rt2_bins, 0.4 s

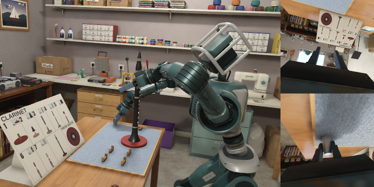R 635 -192 41, 49 19 -85, -37 93 0, 26. L 470 188 358, 88 1 -48, 0 100 1, 45. Base. Camera 166 1173 586, 22 -95 -23, -97 -24 6

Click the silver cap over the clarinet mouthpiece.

0 127 130 151 128 128 128 255 128 128 128 128 128 128 152 128 128 128
